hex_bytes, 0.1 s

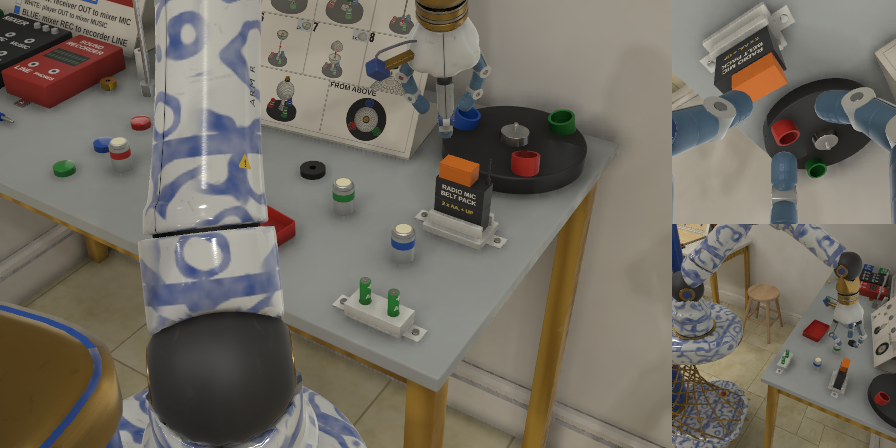R 132 537 977, 10 96 26, 4 -26 96, 44, tips 0 -30 147, 26 15 147, -26 15 147. Base. Camera 1507, -1 59 81, 100 1 0

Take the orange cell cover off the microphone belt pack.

7FF7F881B800800800AFB800800800800800800800800800800800800
